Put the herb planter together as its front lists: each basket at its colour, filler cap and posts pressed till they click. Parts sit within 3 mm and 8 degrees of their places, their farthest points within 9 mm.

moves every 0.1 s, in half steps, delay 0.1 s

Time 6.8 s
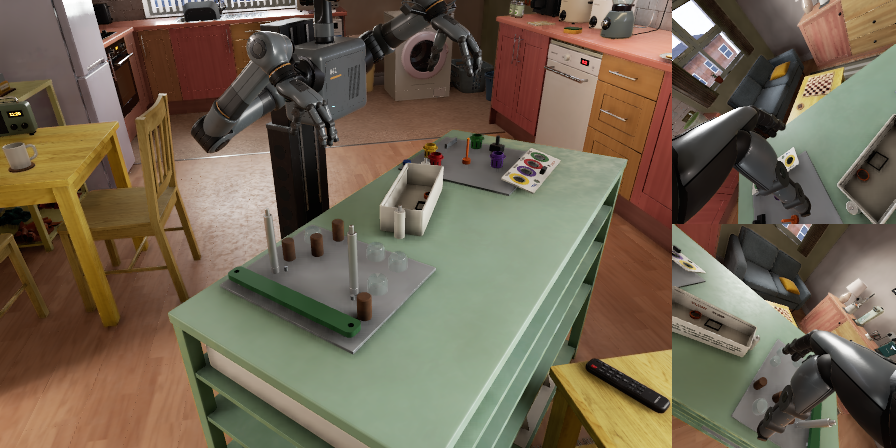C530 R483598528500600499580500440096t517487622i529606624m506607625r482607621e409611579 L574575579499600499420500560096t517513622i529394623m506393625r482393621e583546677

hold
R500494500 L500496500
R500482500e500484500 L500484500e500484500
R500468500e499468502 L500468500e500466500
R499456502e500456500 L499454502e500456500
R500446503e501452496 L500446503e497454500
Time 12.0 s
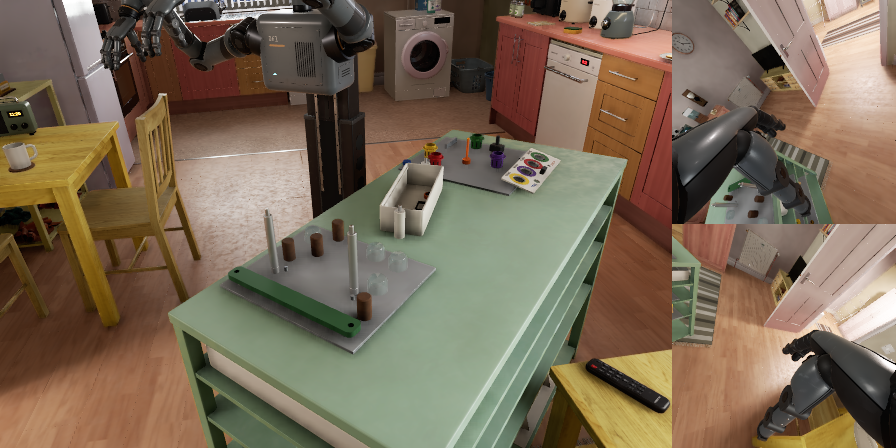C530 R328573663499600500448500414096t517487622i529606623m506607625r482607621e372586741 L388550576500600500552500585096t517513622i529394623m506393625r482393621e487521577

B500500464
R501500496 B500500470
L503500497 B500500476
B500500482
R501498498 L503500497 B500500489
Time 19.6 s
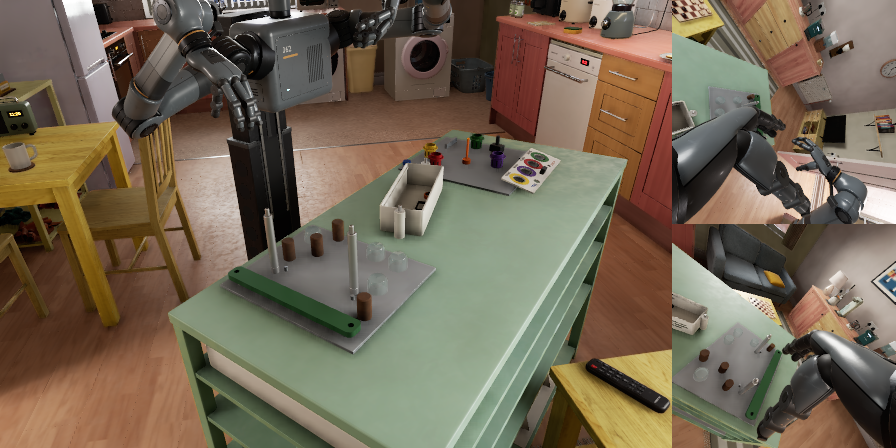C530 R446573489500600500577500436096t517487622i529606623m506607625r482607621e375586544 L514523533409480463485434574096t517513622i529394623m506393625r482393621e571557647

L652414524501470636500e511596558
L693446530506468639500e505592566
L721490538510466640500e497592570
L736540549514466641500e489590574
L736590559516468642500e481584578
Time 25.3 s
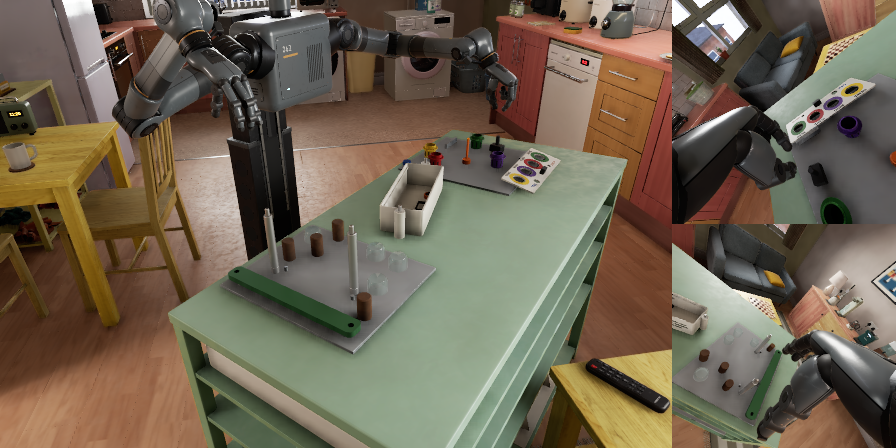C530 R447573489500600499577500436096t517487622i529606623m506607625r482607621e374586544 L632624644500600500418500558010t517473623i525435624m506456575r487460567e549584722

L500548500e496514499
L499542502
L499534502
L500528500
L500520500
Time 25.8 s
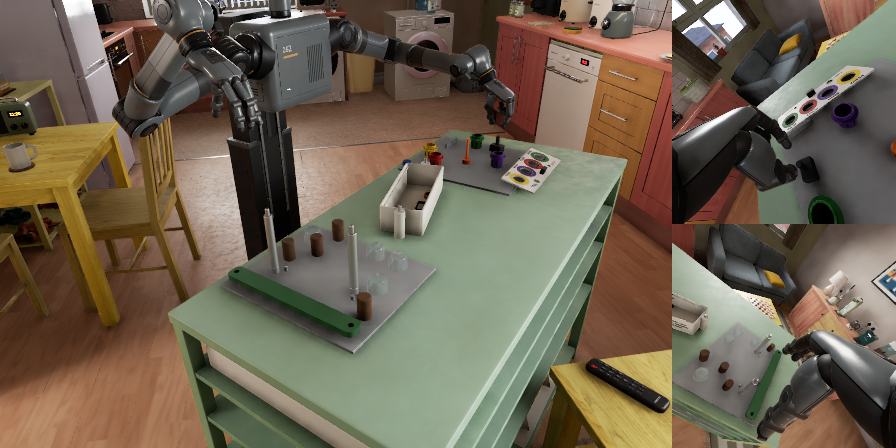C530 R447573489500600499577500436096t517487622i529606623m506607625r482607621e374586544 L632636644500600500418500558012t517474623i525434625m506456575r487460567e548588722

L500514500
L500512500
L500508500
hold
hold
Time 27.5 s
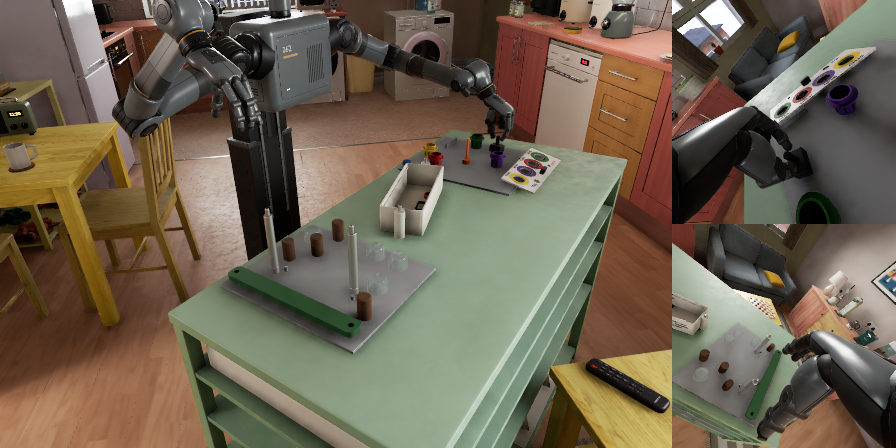C530 R447573489500600499577500436096t517487622i529606623m506607625r482607621e374586544 L634647645500600500419500558005t517469623i525438624m506456574r487459566e547593720

Lt500497500m500500501r500500501
Lt500498501i500502501
Lt500497500i500504500
Lt500496500i500505500
Lt500498499i500503499
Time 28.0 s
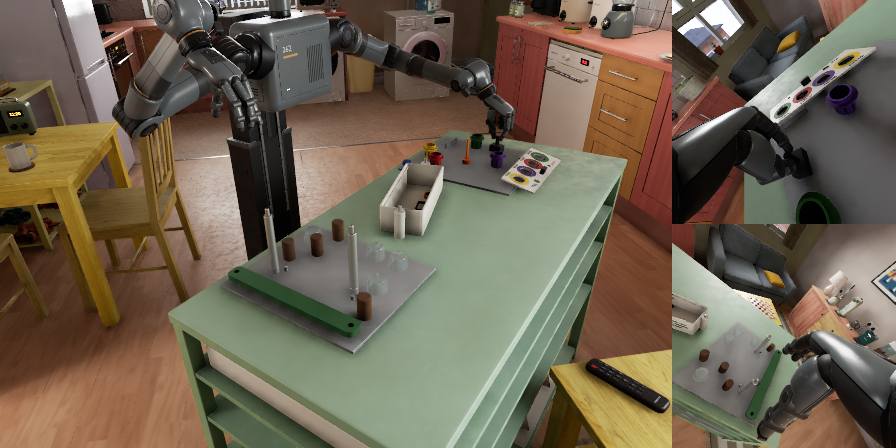C530 R446573489500600499577500436096t517487622i529606623m506607625r482607621e374586544 L634647645500600500419500558001t517466624i525442625m506456575r487460567e547593720

Lt501495498i500505498m500500497r500500497
hold
Lt501493498i500506498m500500497r500500497
Lt501494499m500500497r500500497
hold
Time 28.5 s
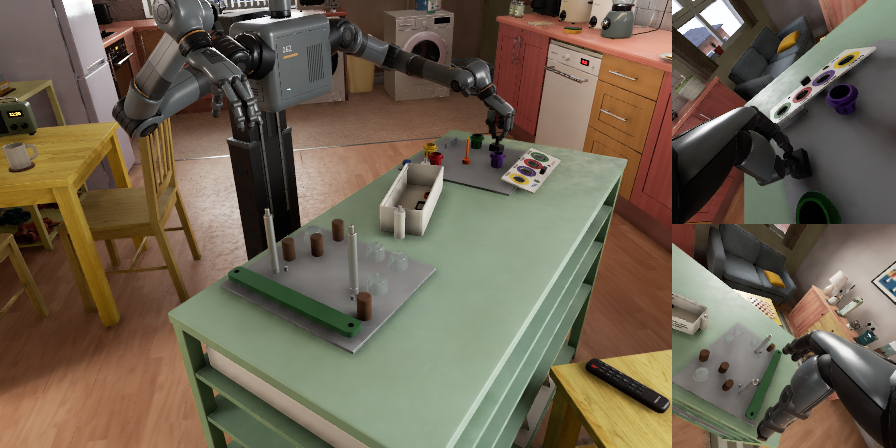C530 R447573489500600499577500436096t517487622i529606623m506607625r482607621e374586544 L634647645500600500419500558000t517465623i524442625m506456571r487459563e547593720

Lm500500497r500500497
hold
L500498500m500500497r500499498
L500490500
L498478499
L497460498
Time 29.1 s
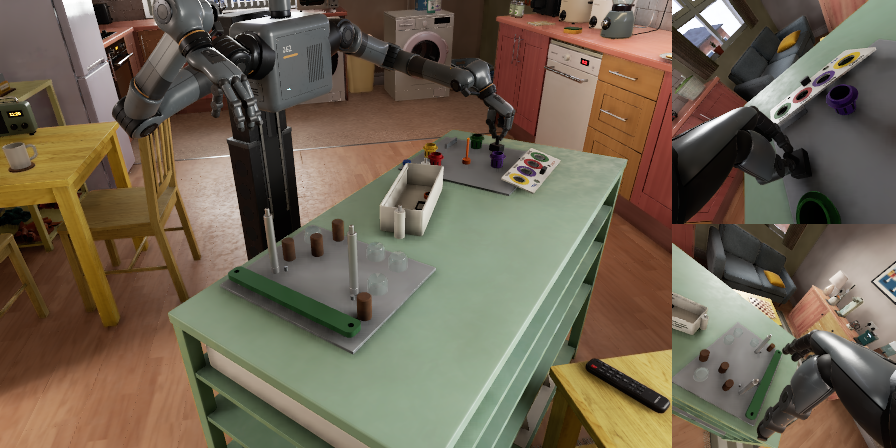C530 R447573489500600499577500436096t517487622i529606623m506607625r482607621e374586544 L634645644500600500419500558000t517465623i524442625m506456567r487459560e547592720

L494442495
L486426482503506500500
L476418469503510500500
L462422454503516500500
L448434439504520498500
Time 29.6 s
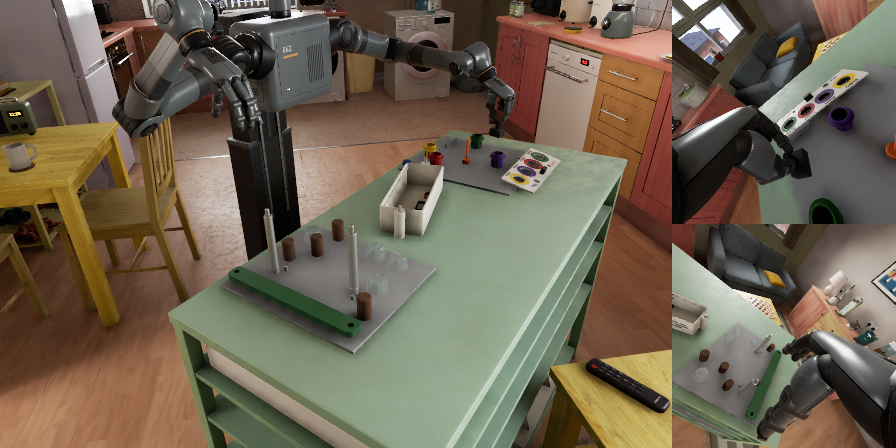C530 R447573490500600499577500436096t517487622i529606623m506607625r482607621e374586544 L629627639501600501422500562000t516465623i524442625m506456567r487458560e550584721

L440454427504524498500
L434470421504526498500
L434484418504526498500
L432492417504526498500
L430496417503526500500
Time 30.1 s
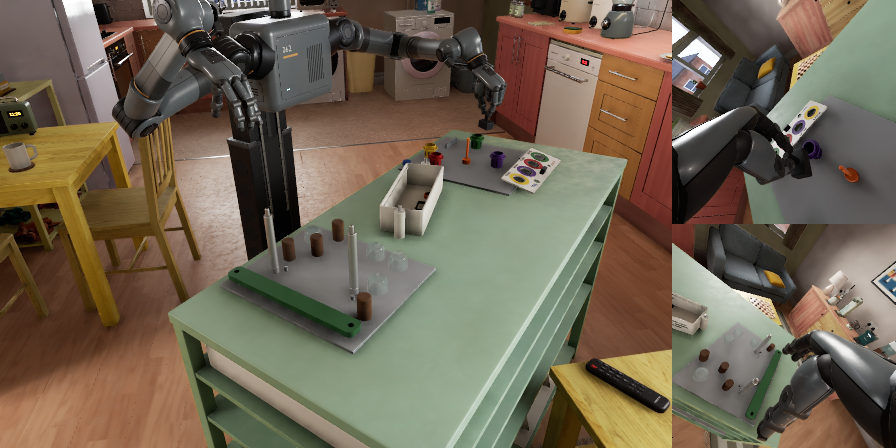C530 R447573489500600499577500436096t517487622i529606623m506607625r482607621e374586544 L610618617505600506440498580000t516465624i524442625m506456567r487458560e556584715

L431498418504526498500
L431500418502528497500
L430500417502528497500
L430500417502526497500
L430500417502526497500
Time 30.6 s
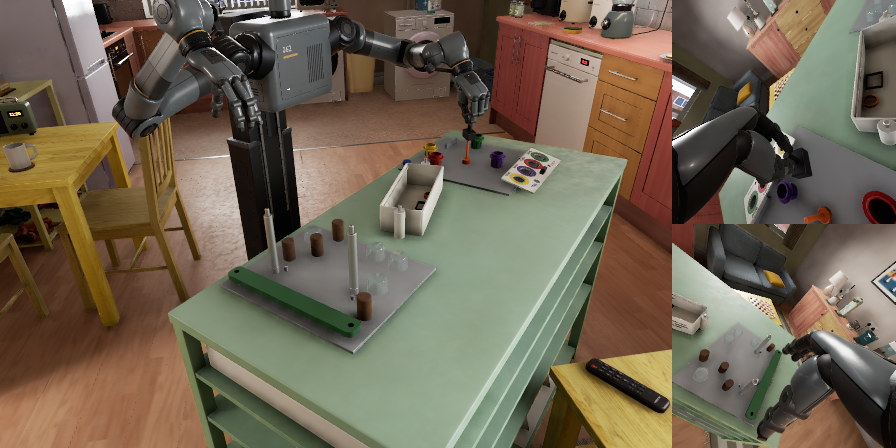C530 R447573489500600499577500436096t517487622i529606623m506607625r482607621e374586544 L593618597509599508460496592000t516465624i524442625m506456567r487458560e563590700

L430500420502528497500
L430500420502528497500
L430500420502526497500
L431502418502526497500
L431506418501528496500
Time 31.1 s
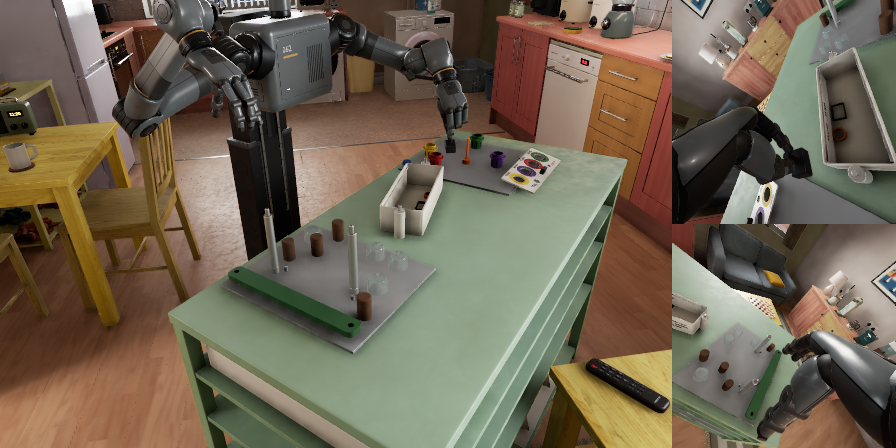C530 R447573489499600499577500436096t517487622i529606623m506607625r482607621e374586544 L574618574515599508485494599000t516465624i524442625m506456567r487458560e567594679

L432514421501526496500
L434528425501524496500
L437542430502524497500
L449560442501520498500
L461572456500516497500
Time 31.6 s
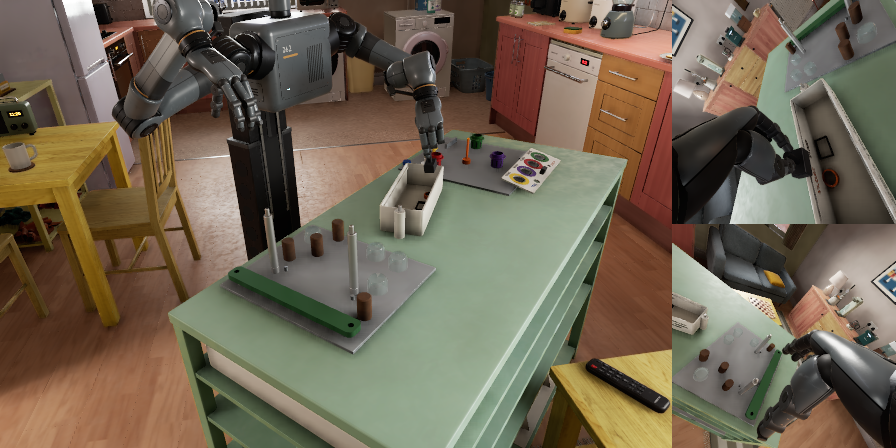C530 R446573489500600499577500436096t517487622i529606623m506607625r482607621e374586544 L556626553520598506508492599000t516465624i524442625m506456567r487458560e564598659

L475570474498510499500
L488558489498504499500
L495544496
L500530500500502500500
L500516500
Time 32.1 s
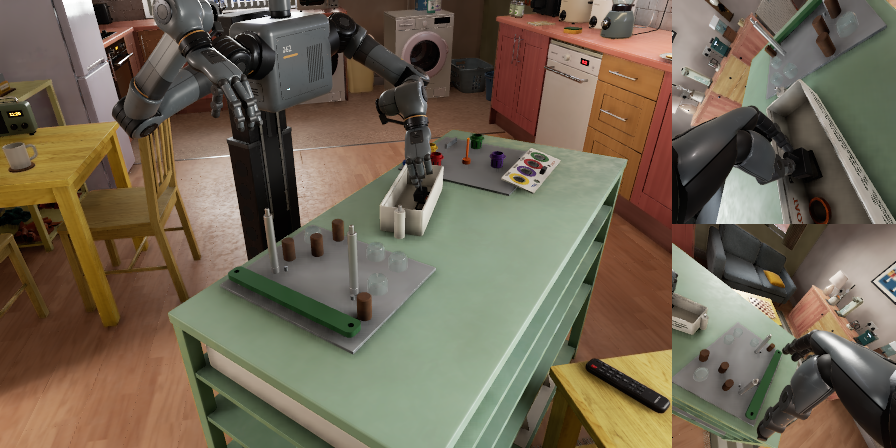C530 R447573489500600499577500436096t517487622i529606623m506607625r482607621e374586544 L552642548522598505514492599000t516465624i524442625m506456567r487458560e560603657

hold
hold
Lt503494498
hold
hold
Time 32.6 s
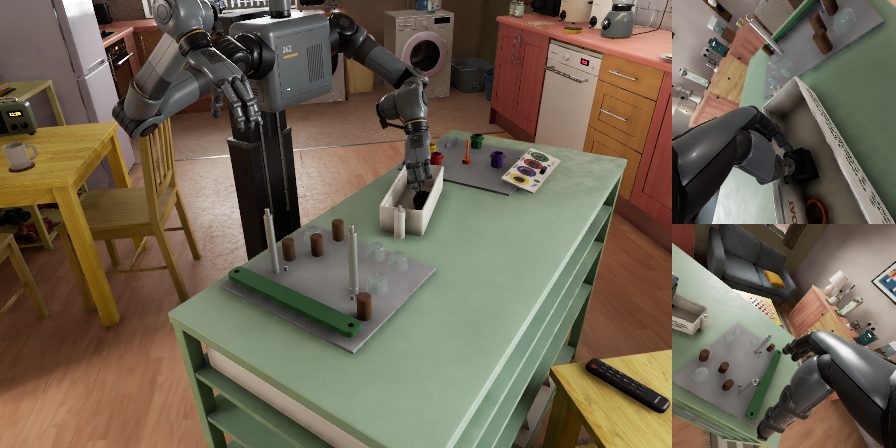C530 R447573489500600499577500436096t517487622i529606623m506607625r482607621e374586544 L552643548521598505515491598000t517465623i524442625m506456567r487458560e560603657

L503502500497494498500
L506504502495488496500e500504507
L506504502495486496500
L507504500495486496500
L504506501
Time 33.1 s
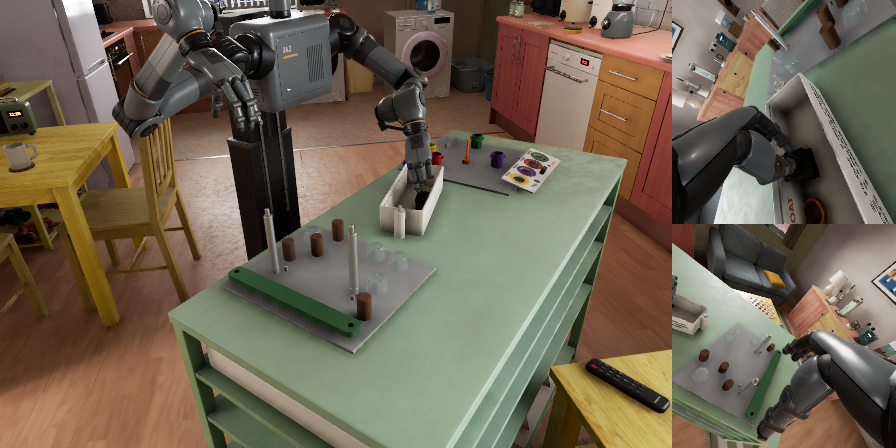C530 R447573489500600499577500436096t517487622i529606623m506607625r482607621e375586544 L553644548523597504506494600000t518465623i524442625m506456567r487458560e559604658

L500508500
L496504499500498500500
L490502497t501494499
L492500497
L497500498
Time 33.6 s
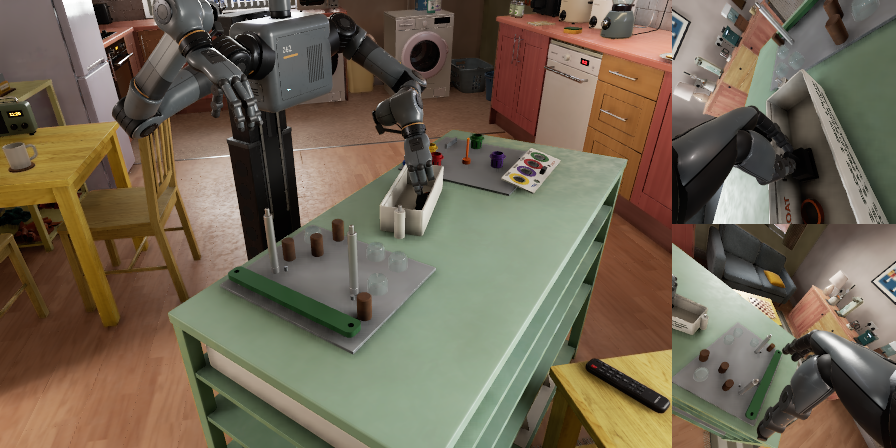C530 R447573489500600499577500436096t517487622i529606623m506607625r482607621e375586544 L552645547524597504503495600000t517465624i524442625m506456567r487458560e559605657

L500502500
L502504501499500504500
L506502502498500513500
L513502502494500521500
L516502505494500525500
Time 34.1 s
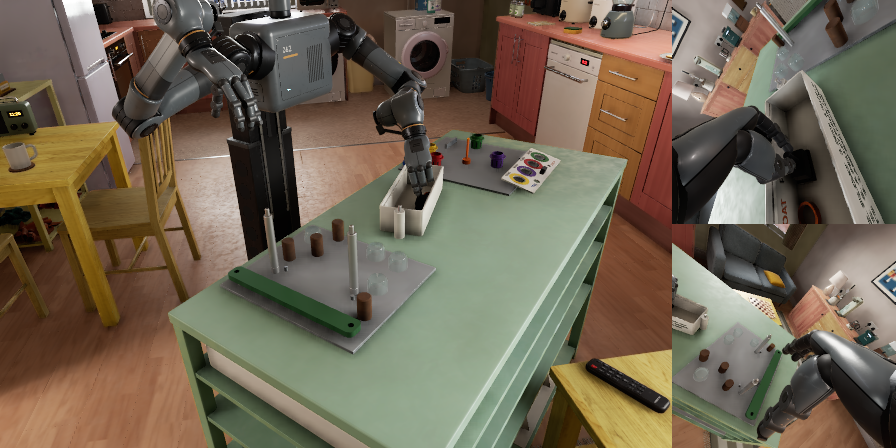C530 R446573489500600499577500436096t517487622i529606623m506607625r482607621e375586544 L553646547515599502504497600000t517465624i524442625m506456567r487458560e559606659

L516504505494500525500
L512504504496500515500
L506504502
hold
hold
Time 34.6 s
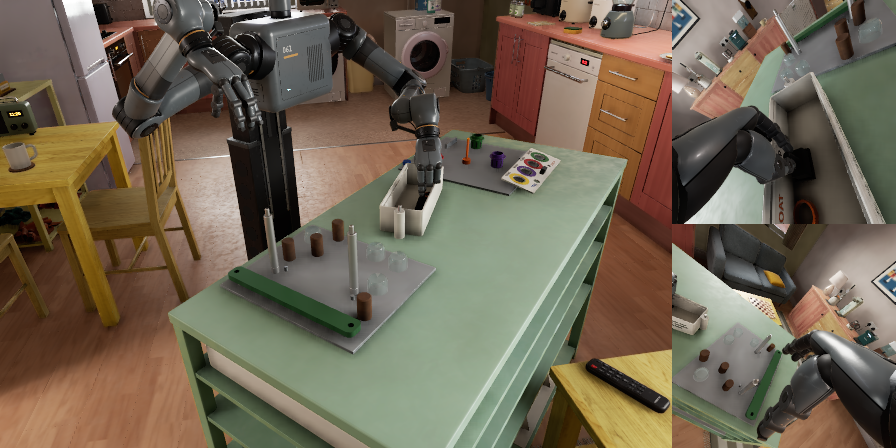C530 R447573489500600499577500436096t517487622i529606623m506607625r482607621e375586544 L555647548503600499504501600000t517465624i524442625m506456567r487458560e559606662

hold
hold
hold
L500502500t501497499i500503499
Lt500499500i500501500
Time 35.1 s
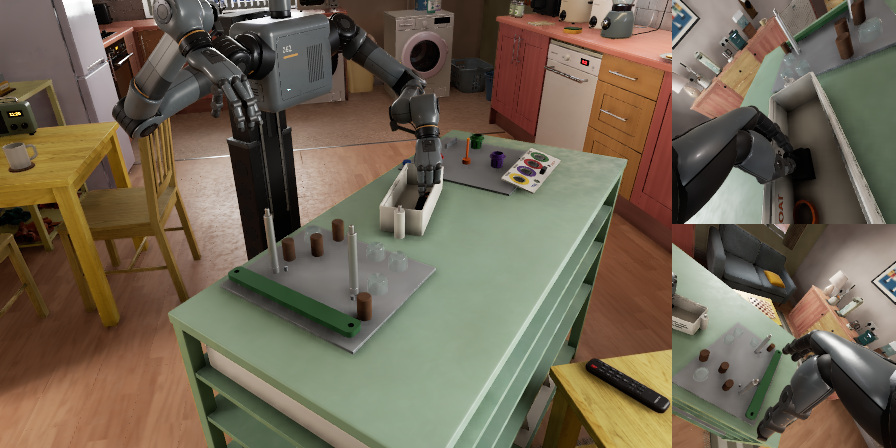C530 R447573489500600499577500436096t517487622i529606623m506607625r482607621e375586544 L555647548504600499504501600000t517466624i524442625m506456567r487458560e559606662

Lt500501500i500499500
L500502500t500502500i500498500
Lt500502500i500497500
Lt500503500i500497500
Li500497500
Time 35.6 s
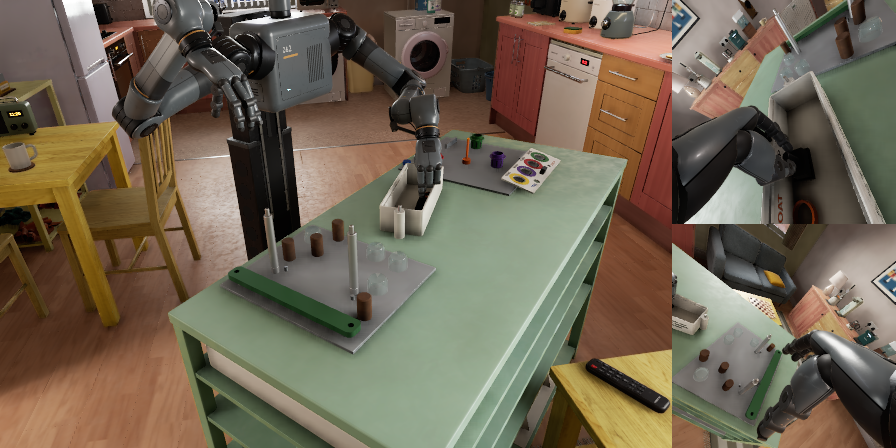C530 R447573489500600499577500436096t517487622i529606623m506607625r482607621e375586544 L555648548504600499504500600004t516468624i525439625m506456567r487458560e559606662

Lm500500503r500501503
L500490500m500500505r500501505
L502480501t500502500i500498500m500500506r500501505
L503462502m500500505r500500504
L507448508
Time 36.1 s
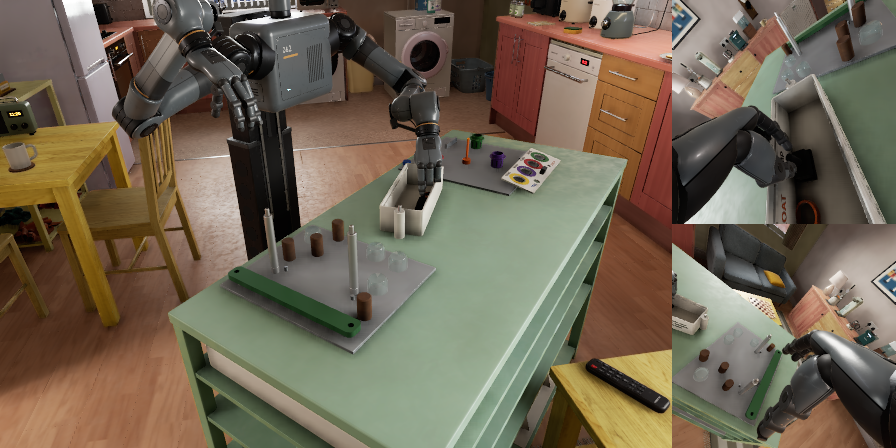C530 R447573489500600499577500436096t517487622i529606623m506607625r482607621e375586544 L556642548504600499504501600008t516471624i525436625m506456574r487460566e560605662

L520440527500502500500
L533442552502506501500
L548454573500508503500
L556472585500510503500
L557486590502510501500
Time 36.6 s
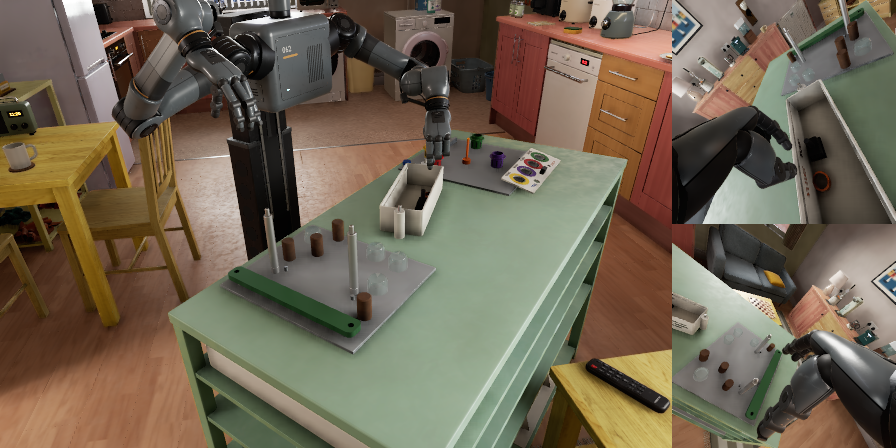C530 R446573489500600500577500436096t517487622i529606623m506607625r482607621e375586544 L565630563503600499510501600009t516472624i525436625m506456574r487459566e565597676

L557494590502510501500
L558498589502512501500
L560500590502512501500
L559500592502510501500
L559500592502510501500
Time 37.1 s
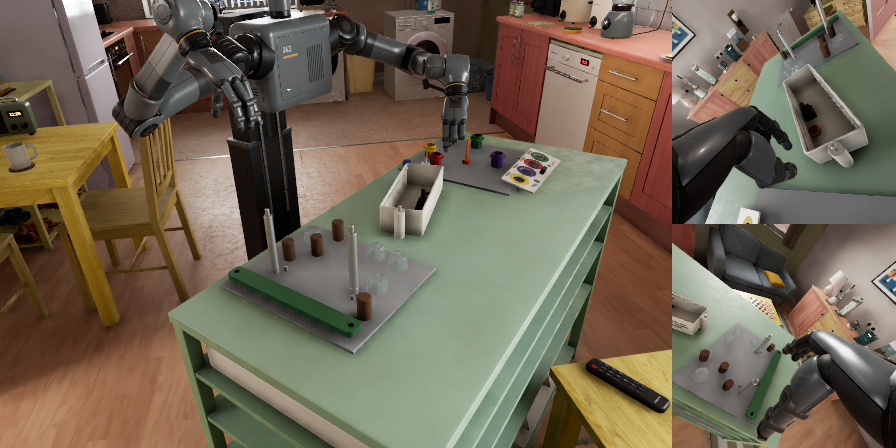C530 R447573489500600500577500436096t517487622i529606623m506607625r482607621e375586544 L581629588502600499520501598009t516472624i525436625m506456574r487459566e564589697

L557500590502510501500
L558502589502510501500
L557504588503510502500
L555504584503510502500
L547506570502508501500
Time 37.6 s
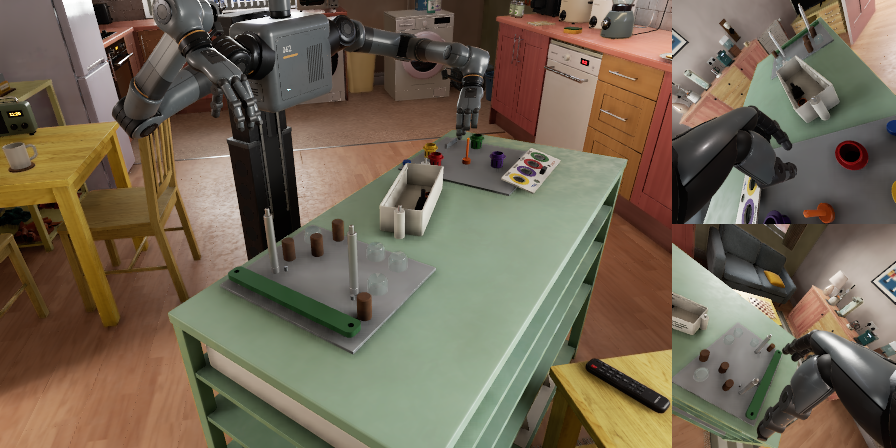C530 R446573489500600500577500436096t517487622i529606623m506607625r482607621e375586544 L596629612501600500529500596009t516472624i525436625m506456574r487459566e560582710

L536510555502506501500
L524512535502504501500
L513510520
L504506508
hold
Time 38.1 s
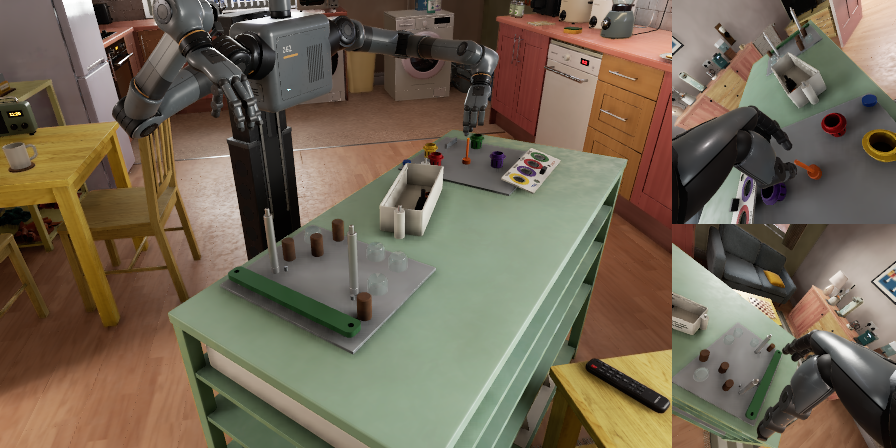C530 R447573489500600499577500436096t517487622i529606623m506607625r482607621e375586544 L602632621500600500532500595009t516472624i525436625m506456574r487459566e558581712

hold
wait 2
L500508500t501498500i500501500
L500518500t501495499i500504499m500500499r500500499
L502526501500502500500t500496500i500503500m500500501r500500501
L502528501t500497499i500502499m500500501r500501500
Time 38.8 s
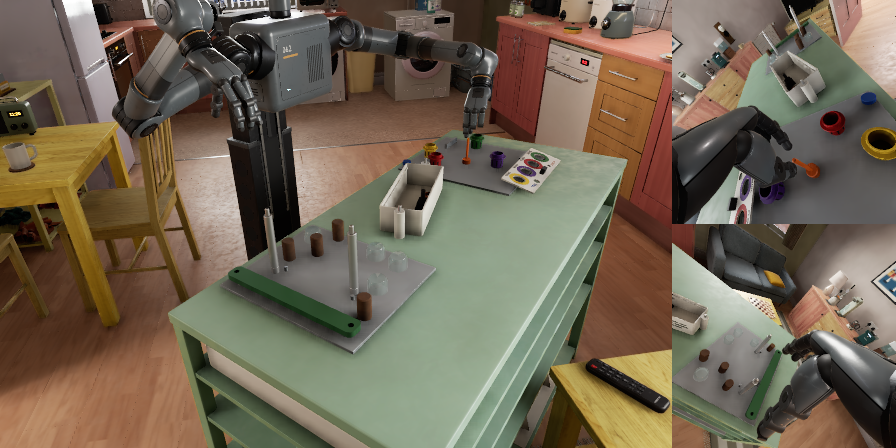C530 R446573489500600499577500436096t517487622i529606623m506607625r482607621e375586544 L602635621500600500532500595005t517469623i525438625m506456574r487459566e558583712

L500526500t500498499i500502499m500500499r500500499e501502498
L500520500t500499500i500501500m500499500r500501500e500502500
L500508500t500498500i500502500m500500498r500500499
Lm500500498r500500498
L500500500m500500497
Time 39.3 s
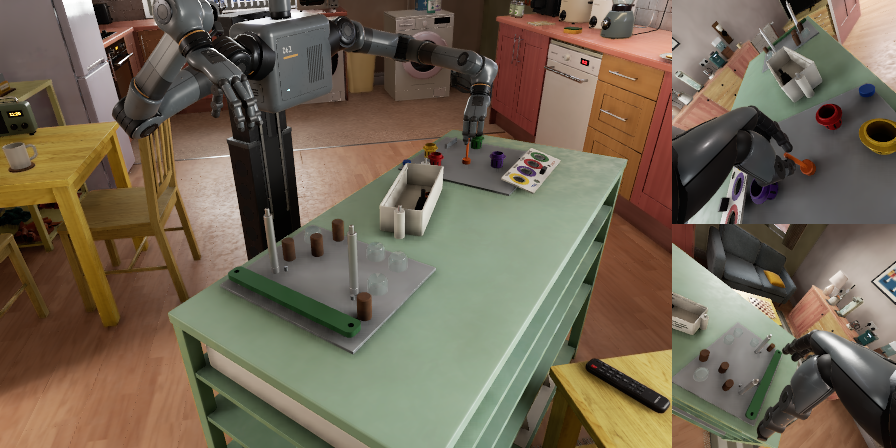C530 R447573489500600499577500436096t517487622i529606623m506607625r482607621e375586544 L602640621500600500533500594001t517466623i525440624m506456574r487460566e558584712

Lt499500500i500499500m500500502r500500501
Lt500499500i500501500m500500501r500500501
Lt500497501i500502501m500500503r500500502
hold
Lt500496500i500503500
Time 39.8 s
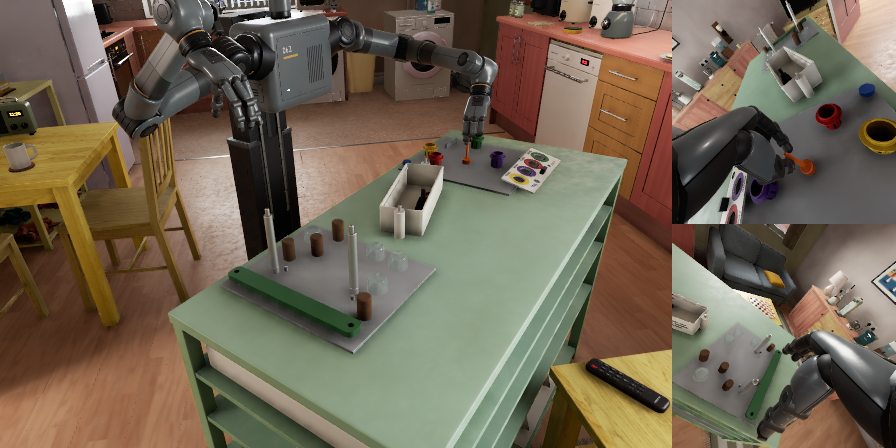C530 R447573489500600499577500436096t517487622i529606623m506607625r482607621e375586544 L603640621500600500533500594000t517464624i524442625m506456574r487460566e558584711

Lt500494500i499505500
Lt501496499i500504499m500500499
Lm500500497r500500498
Lt501497498
Lm500500497r500500497
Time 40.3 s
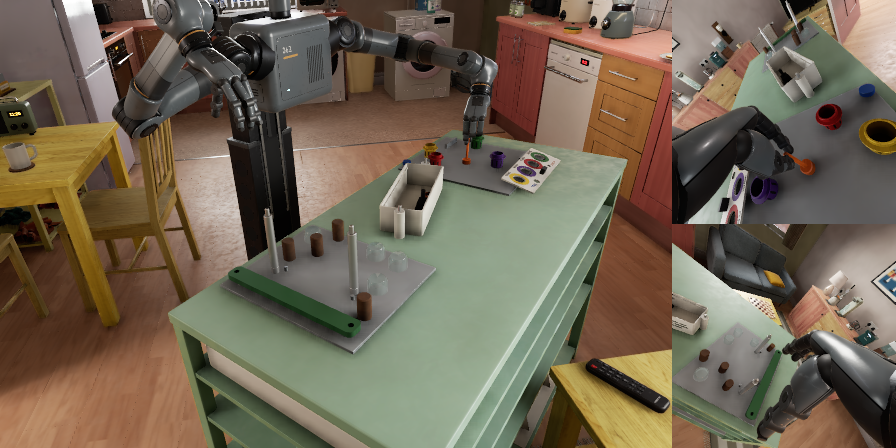C530 R446573489500600499577500436096t517487622i529606623m506607625r482607621e375586544 L602640621500600500533500594000t517462624i524443625m506456573r487460565e558584711

Lm500500498r500499498
hold
hold
L500490500
L498478499
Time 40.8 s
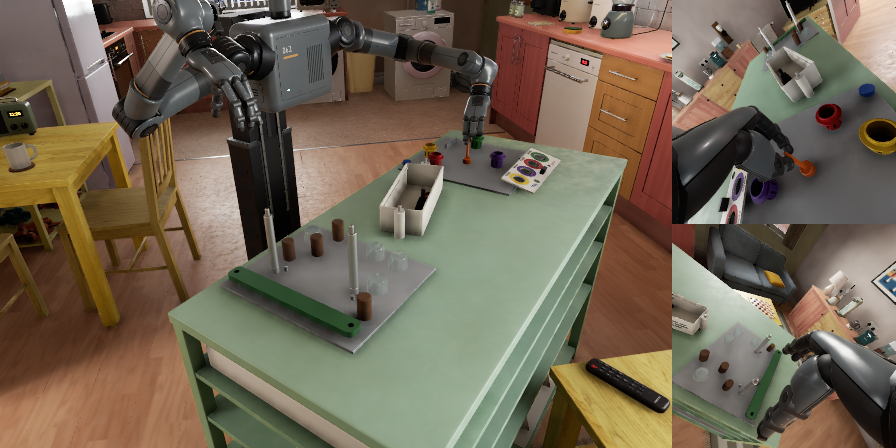C530 R447573489500600499577500436096t517487622i529606623m506607625r482607621e375586544 L602639621500600500533500594000t516462623i524443625m506456571r487459563e558584712

L500462497
L498446496
L491428488498498499500
L481416478
L469418464500496497500
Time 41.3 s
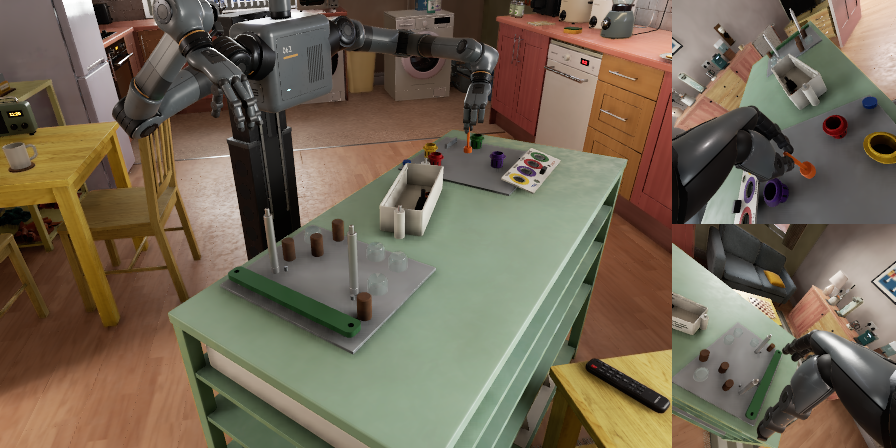C530 R447573489500600499577500436096t517487622i529606623m506607625r482607621e375586544 L601625619501600499532500595000t516462623i524443625m506456571r487459563e559578713

L457428448498496496500
L445450434496494495500e511484488
L438470426495494494500e514496478
L433486422495494494500
L432496421495492494500
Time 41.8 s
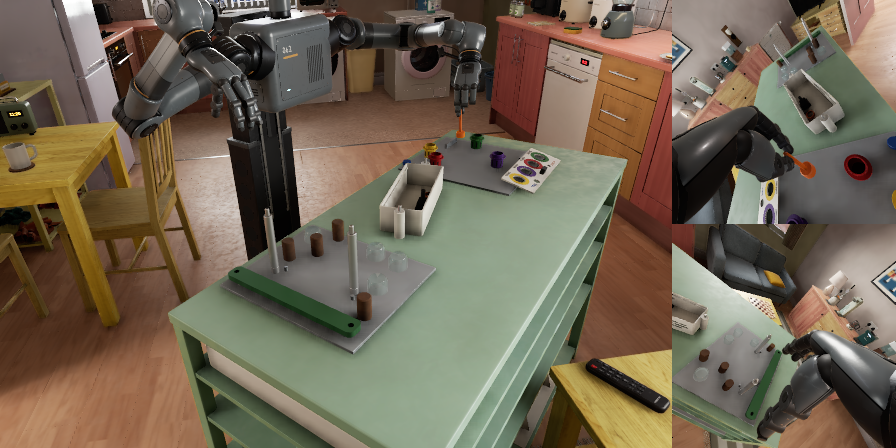C530 R446573489500600499577500436096t517487622i529606623m506607625r482607621e375586544 L587611602506600497528501596000t516462623i524443625m506456571r487459563e563576707

L433498420496492492500
L433500420496494492500
L432504421494494491500
L432512421496494492500
L435528426495494494500
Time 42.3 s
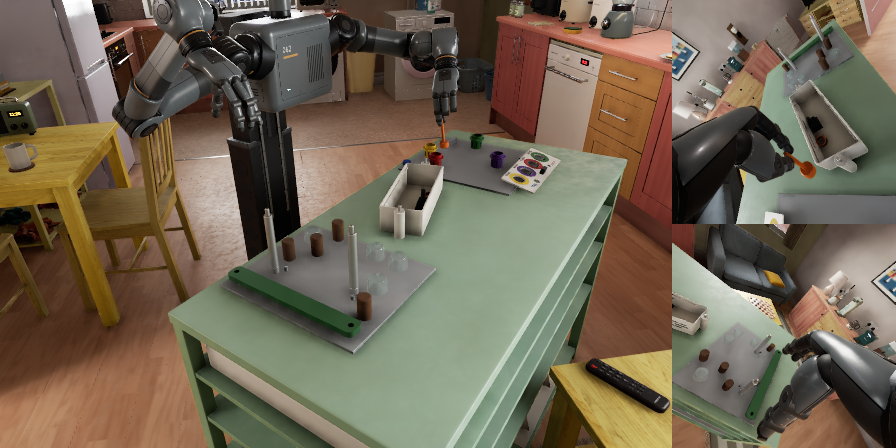C530 R447573489500600499577500436096t517487622i529606623m506607625r482607621e375586544 L569611581514599495521502598000t516462623i524443625m506456571r487459563e568584691

L442546434495494494500
L456566449496496495500
L471578466498496496500
L484574481
L493558492498500499500
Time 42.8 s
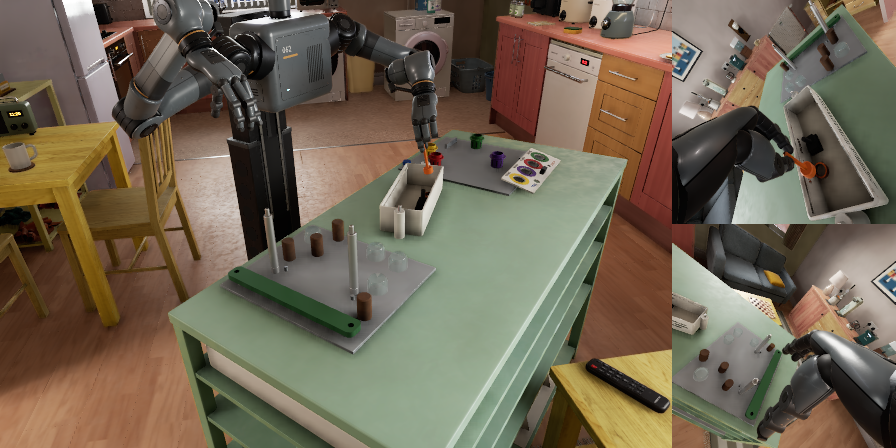C530 R446573489500600499577500436096t517487622i529606623m506607625r482607621e375586544 L557627566518598494517503599000t516462623i524443625m506456571r487459563e565596680

L498542499
L499530502
L499516502
L500504500
hold
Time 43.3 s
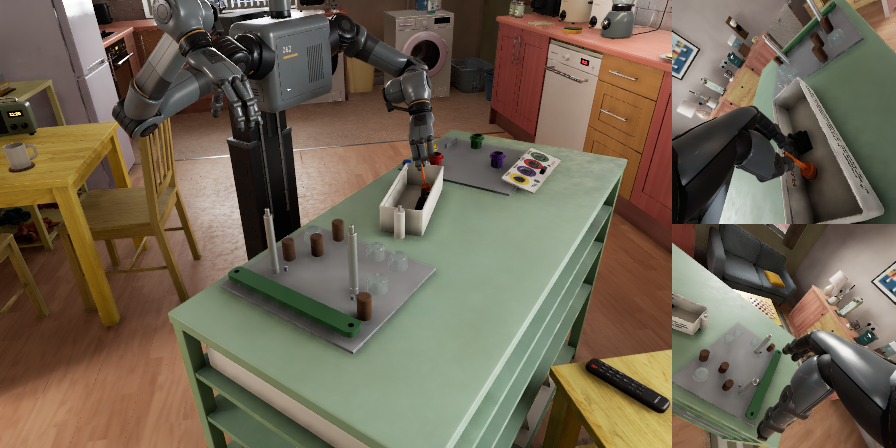C530 R447573489500600499577500436096t517487622i529606623m506607625r482607621e375586544 L556636565519598493517503599000t516462623i524443625m506456571r487459563e563599680

L500500500
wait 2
L507502500496500502500
L514502498492502504500
L518504499491502506500
L517506498492502504500
